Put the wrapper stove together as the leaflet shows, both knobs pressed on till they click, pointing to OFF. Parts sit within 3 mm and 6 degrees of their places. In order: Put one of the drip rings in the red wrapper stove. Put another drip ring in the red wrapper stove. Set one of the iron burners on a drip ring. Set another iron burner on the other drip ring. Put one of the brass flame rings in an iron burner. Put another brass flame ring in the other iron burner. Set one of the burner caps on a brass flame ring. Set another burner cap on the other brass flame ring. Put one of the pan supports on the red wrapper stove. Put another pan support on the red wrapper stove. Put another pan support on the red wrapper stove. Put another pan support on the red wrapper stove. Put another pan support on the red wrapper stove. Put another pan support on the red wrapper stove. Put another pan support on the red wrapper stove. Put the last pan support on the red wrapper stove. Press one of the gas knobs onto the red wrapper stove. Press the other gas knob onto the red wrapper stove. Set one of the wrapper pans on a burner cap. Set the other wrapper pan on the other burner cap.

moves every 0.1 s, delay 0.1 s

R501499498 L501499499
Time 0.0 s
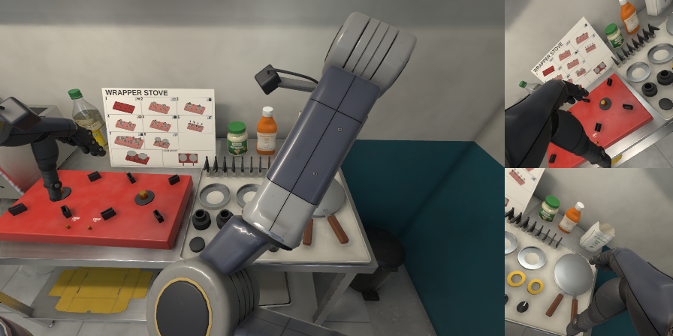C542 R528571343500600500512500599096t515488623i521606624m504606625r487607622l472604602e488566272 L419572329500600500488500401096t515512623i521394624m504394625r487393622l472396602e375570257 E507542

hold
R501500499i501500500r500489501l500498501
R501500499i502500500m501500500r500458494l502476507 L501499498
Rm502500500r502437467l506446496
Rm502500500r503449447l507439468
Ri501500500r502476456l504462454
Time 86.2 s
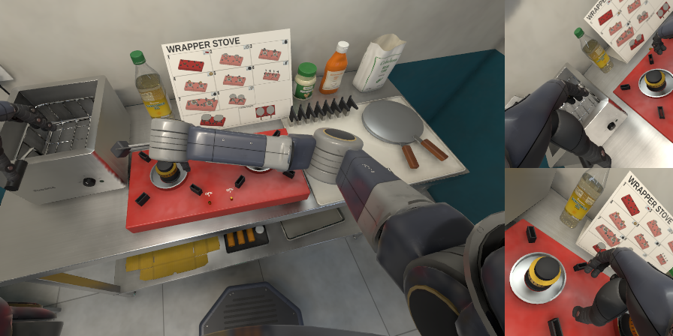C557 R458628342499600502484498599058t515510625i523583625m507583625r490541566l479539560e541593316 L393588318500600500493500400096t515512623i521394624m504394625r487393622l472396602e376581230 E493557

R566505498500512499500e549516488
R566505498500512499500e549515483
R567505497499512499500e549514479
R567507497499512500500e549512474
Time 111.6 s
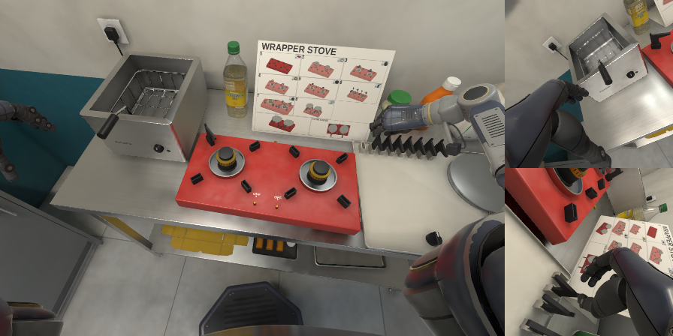C557 R603641374505591541401500513018t515530624i524563625m506563625r490540566l479539559e613585280 L393588318500600500493500400096t515512623i521394624m504394625r487393622l472396602e375581230 E493557

hold
hold
hold
hold
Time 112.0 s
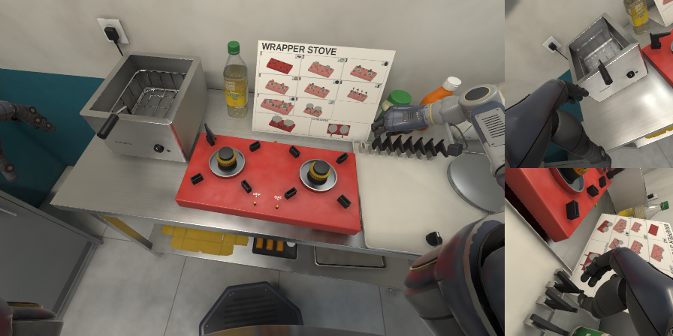C557 R604641374505591540401500513018t515530624i524563625m506563625r490540566l479539559e613585280 L393588318500600500493500400096t515512623i521394624m504394625r487393622l472396602e375581230 E493557

R499507499
R499514499t500502500i500498500m500498500
R499516499t500503500i499498500
R500513499t500502500
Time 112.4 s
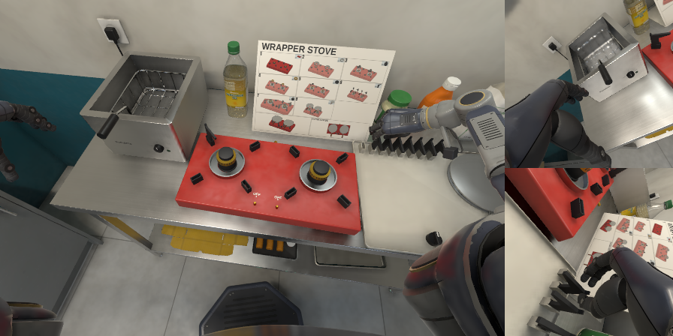C557 R604645374505591540401500513016t515531624i524562625m506562625r490540566l479539559e612586280 L393588318500600500493500400096t515512623i521394624m504394625r487393622l472396602e375581230 E493557

R500508498t500503500m500499500
Rt500499500
Rt500499500i501500500
Rt500503500i501497500m500496500
Ri500496500m500495500
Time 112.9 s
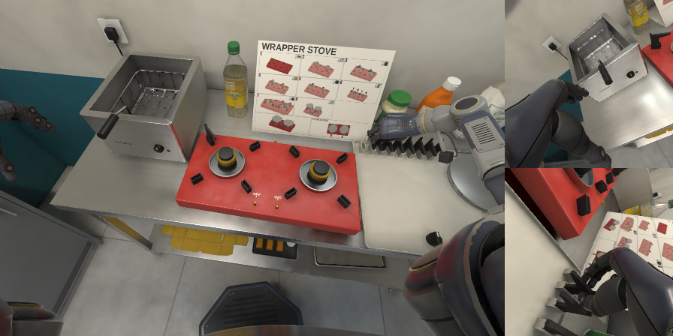C557 R603648374505591540401500513014t515532624i523561625m506561625r490540566l479539559e611588280 L393588318500600500493500400096t515512623i521394624m504394625r487393622l472396602e375581230 E493557

Ri500495500m500495500
Rt500504500i500495500m500495500
Ri500495500m500495500
R500499499t500499500i500495500m500499500
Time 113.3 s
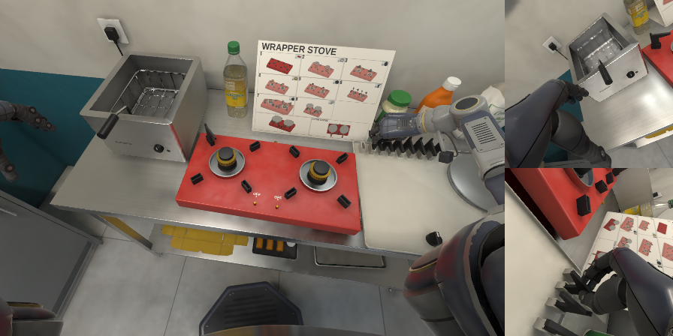C557 R604648374505591540401500513005t515536624i524556625m506556625r490540566l479539559e611588280 L393588318500600500493500400096t515512623i521394624m504394625r487393622l472396602e375581230 E493557

Rt500502499i499499499m500499499
Rt501508498i499498499m500497498r500500499l500500499
Rt501513496i499497498m500495497r500500497l500500497
Ri499496498
